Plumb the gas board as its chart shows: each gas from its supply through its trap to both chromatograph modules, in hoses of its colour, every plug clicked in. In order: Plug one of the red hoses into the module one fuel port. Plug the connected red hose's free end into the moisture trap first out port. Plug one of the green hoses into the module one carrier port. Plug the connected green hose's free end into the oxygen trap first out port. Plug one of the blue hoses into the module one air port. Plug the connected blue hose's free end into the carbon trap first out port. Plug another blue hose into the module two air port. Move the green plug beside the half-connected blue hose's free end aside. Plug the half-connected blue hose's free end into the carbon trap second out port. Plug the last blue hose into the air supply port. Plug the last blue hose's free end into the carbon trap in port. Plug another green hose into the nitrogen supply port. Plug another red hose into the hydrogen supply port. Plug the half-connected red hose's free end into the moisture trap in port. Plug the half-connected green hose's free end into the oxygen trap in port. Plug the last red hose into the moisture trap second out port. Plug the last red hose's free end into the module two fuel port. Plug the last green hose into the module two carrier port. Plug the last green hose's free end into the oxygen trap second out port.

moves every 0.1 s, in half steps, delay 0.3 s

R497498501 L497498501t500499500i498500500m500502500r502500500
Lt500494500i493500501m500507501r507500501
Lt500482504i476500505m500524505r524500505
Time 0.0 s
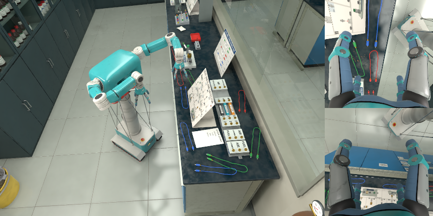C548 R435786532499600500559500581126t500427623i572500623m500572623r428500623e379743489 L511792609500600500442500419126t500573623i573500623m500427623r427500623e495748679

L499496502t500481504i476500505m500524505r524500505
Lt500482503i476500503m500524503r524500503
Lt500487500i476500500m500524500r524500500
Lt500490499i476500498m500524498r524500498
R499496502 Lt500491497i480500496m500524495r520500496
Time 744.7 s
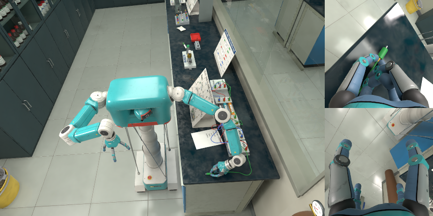C548 R409765410499600501600501504126t500427623i572500623m500572623r428500623e346742423 L556843405430571494430429494000t500482596i509500625m500517567r493500625e573764465

hold
Li507500503r501500498
Li514500504r502500497
Lr503500497
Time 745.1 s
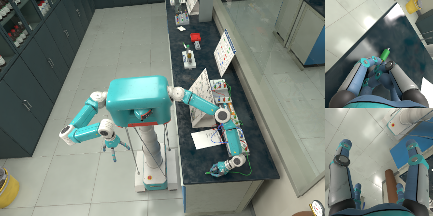C548 R409765410499600501600501504126t500427623i572500623m500572623r428500623e346742423 L556843406430571494430429494000t500482596i500500620m500516567r486500624e573764465

Li514500503r501500499
Li509500502r499500501
Li507500502r499500502
Li502500501
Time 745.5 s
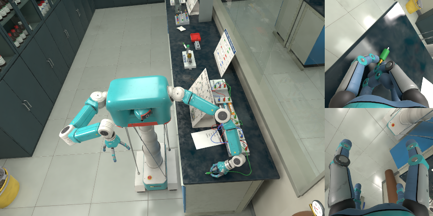C548 R409765410499600501600501504126t500427623i572500623m500572623r428500623e346742423 L556844406430571494430429494000t500482596i511500623m500517567r488500621e573764465

Li498500501r500500501
Li494500501
Li491500500
Li489500498
Li490500496
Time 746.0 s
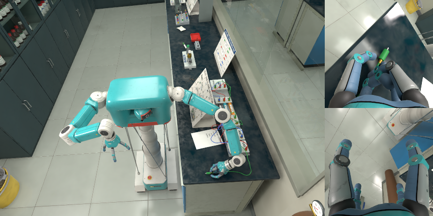C548 R409765410499600501600501504126t500427623i572500623m500572623r428500623e346742423 L556843406430571494430429494000t500482596i514500624m500517567r487500623e573764465

Li495500496
Li505500499
Li510500500
L497496503i511500500
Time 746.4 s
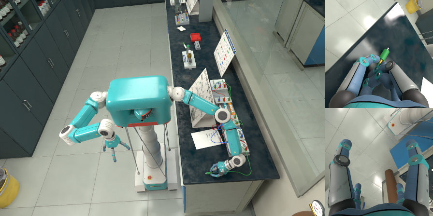C548 R409765410499600501600501504126t500427623i572500623m500572623r428500623e346742423 L556844406430571494430429494000t500482596i505500623m500517567r487500623e573764465

Li506500501r499500499
Li501500502r499500500
hold
hold
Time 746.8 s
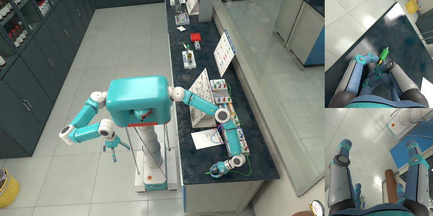C548 R409765410499600501600501504126t500427623i572500623m500572623r428500623e346742423 L555843406430571494430429494000t500482596i514500622m500517567r487500623e573764465

hold
Lr501500500
Li494500499r507500500
hold
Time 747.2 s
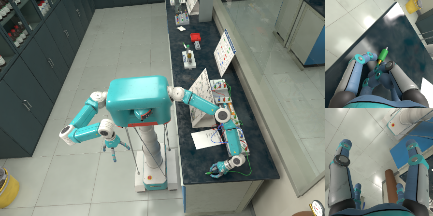C548 R409765410499600501600501504126t500427623i572500623m500572623r428500623e346742423 L555843406430571494430429494000t500482596i513500624m500516567r486500623e573764465

Li495500500
Li497500500
Li496500499r505500498
L499498502i494500498r507500497
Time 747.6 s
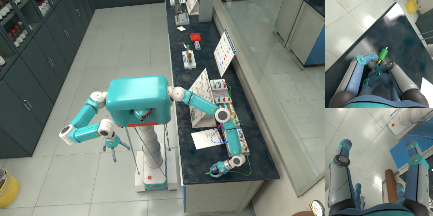C548 R409765410499600501600501504126t500427623i572500623m500572623r428500623e346742423 L555843406430571494430429494000t500482596i509500623m500517567r491500624e573764465

Li492500498r509500497
Li491500497r510500496
Li490500496r511500495
Li490500494r512500493
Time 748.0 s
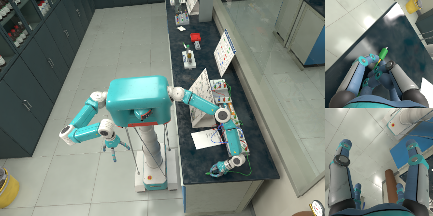C548 R409765410499600501600501504126t500427623i572500623m500572623r428500623e346742423 L555843406430571494430429494000t500482596i508500624m500517567r492500624e573764465

hold
hold
L499490502
L499482502
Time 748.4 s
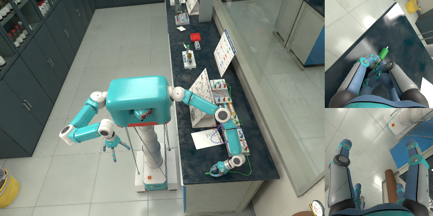C548 R409765410499600501600501504126t500427623i572500623m500572623r428500623e346742423 L556843406430571494430429494000t500482596i507500624m500517567r492500624e573764465

L500470500
L499464502
L499474502
hold
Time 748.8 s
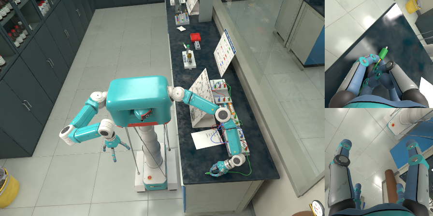C548 R409765410499600501600501504126t500427623i572500623m500572623r428500623e346742423 L555841406430571494429429494000t500482596i508500624m500517567r493500624e574762466

hold
hold
L493486495493504501500
L483476489482510501500
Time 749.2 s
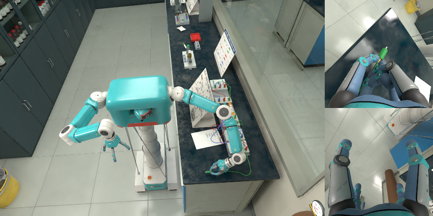C548 R409765410499600501600501504126t500427623i572500623m500572623r428500623e346742423 L555837406430571494429429494000t500482596i508500624m500516567r493500624e575760467

L469472476467518501500
L458472465453526504500
L458466461445528503500
L463454458442526497500
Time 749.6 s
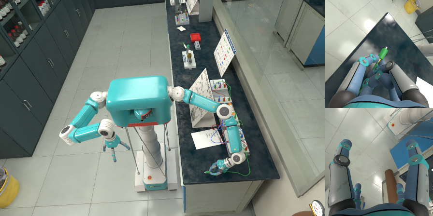C548 R409765410499600501600501504126t500427623i572500623m500572623r428500623e346742423 L552833402428569490430429509000t500482596i508500624m500517567r493500624e575758468

L482436464442522484500e512464523
L502422475442518473500
L516414483446514464500
L526414489452510460500
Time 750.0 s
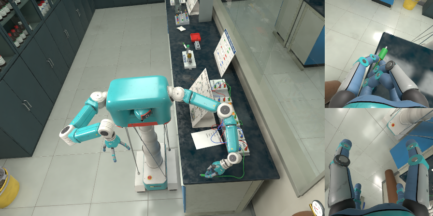C548 R409765410499600501600501504126t500427623i572500623m500572623r428500623e346742423 L544824393428565476434445551000t500482596i508500624m500516567r493500624e577756470

L535412493458506456500
L543410496461504453500
L549410501465500455500
L556414506470494457500
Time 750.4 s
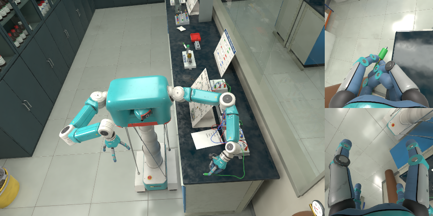C548 R409765410499600501600501504126t500427623i572500623m500572623r428500623e346742423 L550805389446572456429489570000t500482596i508500624m500516567r493500624e581742481

L563420511476486459500
L568424513481480464500
L573430518485474468500
L574436520491466470500
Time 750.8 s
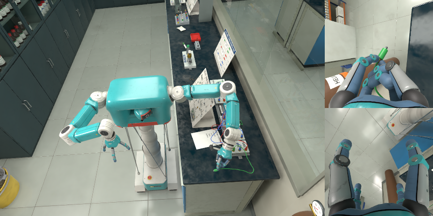C548 R409765410499600501600501504126t500427623i572500623m500572623r428500623e346742423 L563787389473573437430530565000t500482596i508500624m500517567r493500624e581731493

L578436526496460474500
L583434530499456478500
L583436535500452480500
L581438540498448484500
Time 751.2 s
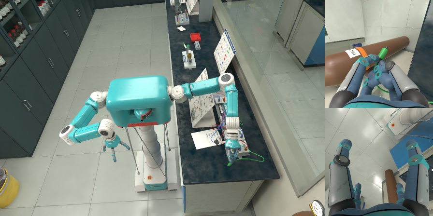C548 R409765410499600501600501504126t500427623i572500623m500572623r428500623e346742423 L580772394506571429426550544000t500482596i508500624m500516567r493500624e581726503

L578440546499446487500
L576442551498444490500
L574444555495442491500
L571448558494442493500
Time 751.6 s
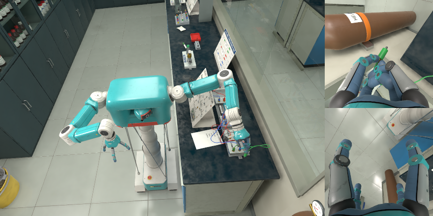C548 R409765410499600501600501504126t500427623i572500623m500572623r428500623e346742423 L599759402540567438421560514000t500482596i508500624m500517567r493500624e580724508

L563456566494442493500
L559466572493442495500
L554478579493440495500
L547490585494442498500e501504509
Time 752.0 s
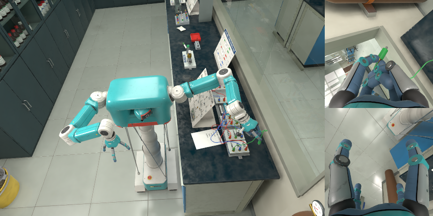C548 R409765410499600501600501504126t500427623i572500623m500572623r428500623e346742423 L615748416567562459427564477000t500482596i508500624m500516567r493500624e579723510

L541502589494442500500
L535510593494442500500
L529522601493444501500
L527530607492444503500
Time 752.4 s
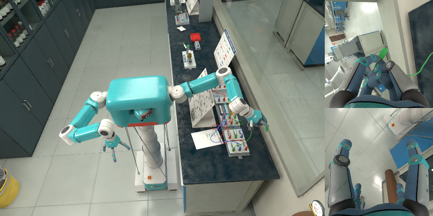C548 R409765410499600501600501504126t500427623i572500623m500572623r428500623e346742423 L626745435580559489446563444000t500482596i508500624m500516567r493500624e579723512

L521534604492446503500
L517538598490450502500
L514542597491450505500
L512544596493450506500e494502524
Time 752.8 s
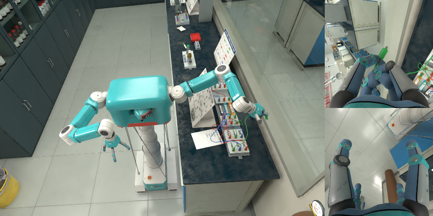C548 R409764410499600501600501504126t500427623i572500623m500572623r428500623e346742423 L632752458577561520474558423000t500482596i508500624m500517567r493500624e577721519

L509550593497448507500
L502556588500444511500
L495562578503442514500
L489566567507442520500
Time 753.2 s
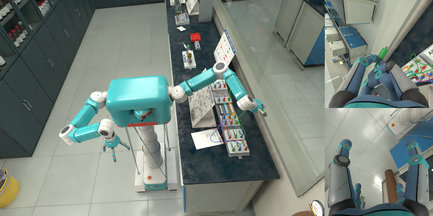C548 R409764410499600501600501504126t500427623i572500623m500572623r428500623e346742423 L634762480563565543503553416000t500482596i508500624m500516567r493500624e576721524

L480570548510446528500
L472572530509450534500
L469570513504456536500
L470564505500466535500
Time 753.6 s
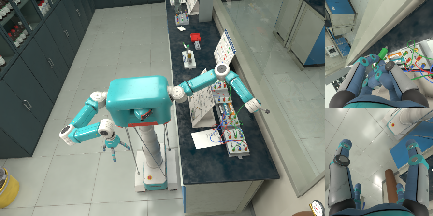C548 R409764410499600501600501504126t500427623i572500623m500572623r428500623e346742423 L631778495528569567530560426000t500482596i508500624m500517567r493500624e578723518

L476552505497476527500
L484538506497484518500
L492520503498492510500
hold
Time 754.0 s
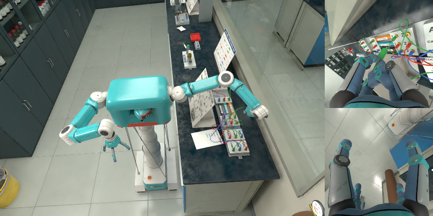C548 R409765410499600501600501504126t500427623i572500623m500572623r428500623e346742423 L624792497491570571533569435000t500482596i508500624m500516567r493500624e581728507

hold
hold
L493522501498504504500
L487546501499508508500
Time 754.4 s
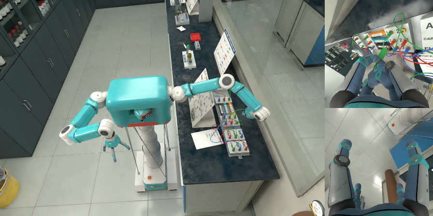C548 R409765410499600501600501504126t500427623i572500623m500572623r428500623e346742423 L623795497486570570532570436000t500482596i508500624m500516567r493500624e582730506

L487554501498508510500
L489550500498508510500
L491546501499508508500
L493544501499506508500
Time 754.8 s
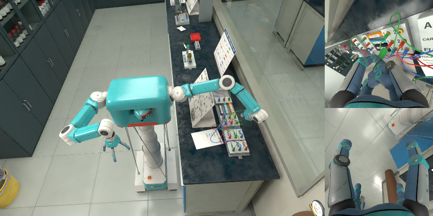C548 R409765410499600501600501504126t500427623i572500623m500572623r428500623e346742423 L621803497485570570525571434000t500482596i508500624m500517567r493500624e582732504

L495542502497506507500
L495538502498506506500
L496532505
L497528503499500502500
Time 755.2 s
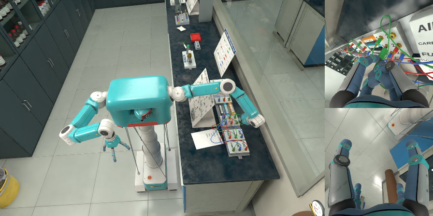C548 R409765410499600501600501504126t500427623i572500623m500572623r428500623e346742423 L619814497485570570517572432000t500482596i508500624m500516567r493500624e583736500

L498522504
L499516502
L499506502
hold
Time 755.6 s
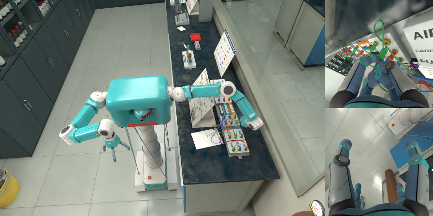C548 R409765410499600501600501504126t500427623i572500623m500572623r428500623e346742423 L619821498484570570515572432000t500482596i508500624m500517567r493500624e583739497

hold
L500504506e499498493
L499510513
L496506516
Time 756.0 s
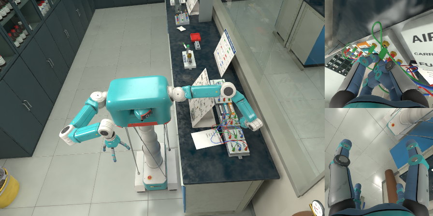C548 R409765410499600501600501504126t500427623i572500623m500572623r428500623e346742423 L618822498484570570515572432000t500482596i508500624m500516567r493500624e584740497

L493502523
L489500526
L487498525
L488498523
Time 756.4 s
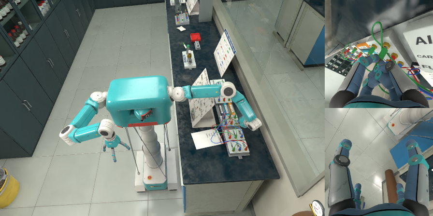C548 R409765410499600501600501504126t500427623i572500623m500572623r428500623e346742423 L617824502484570570515572432000t500482596i508500624m500516567r493500624e583739498

L491500522
L495500517
hold
L502496496
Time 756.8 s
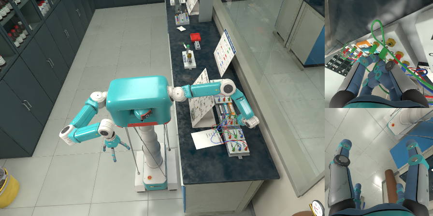C548 R409765410499600501600501504126t500427623i572500623m500572623r428500623e346742423 L615824506484570570515572432000t500482596i508500624m500517567r493500624e583736501

L506494485
L509494480
L508496482
L505496487
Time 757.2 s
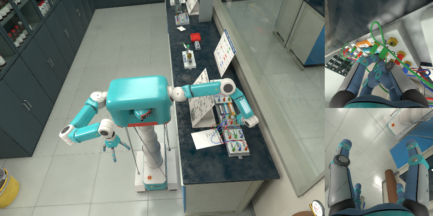C548 R409764410499600501600501504126t500427623i572500623m500572623r428500623e346742423 L616824505484570570515572432000t500482596i508500624m500516567r493500624e583736501

L505496493
hold
hold
hold
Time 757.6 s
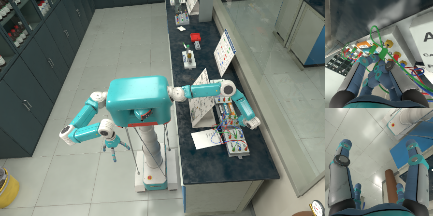C548 R409765410499600501600501504126t500427623i572500623m500572623r428500623e346742423 L617823502484570570515572432000t500482596i508500624m500517567r493500624e583738499

L499500502
L498502504502500501500
L498504504
L499504502
L499504502
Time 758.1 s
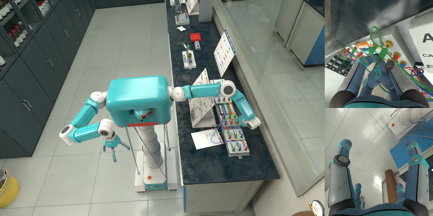C548 R409765410499600501600501504126t500427623i572500623m500572623r428500623e346742423 L617824502484569570515572432000t500482596i508500624m500516567r493500624e583738498

L499504502
hold
L500502500
L500502500500500500500
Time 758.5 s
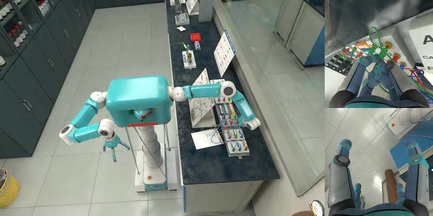C548 R409765410499600501600501504126t500427623i572500623m500572623r428500623e346742423 L617825503484569571515572433000t500482596i508500624m500517567r493500624e584739498

hold
Li498500498r501500499
L500506500i497500497r501500498
L500510500i495500495r501500497
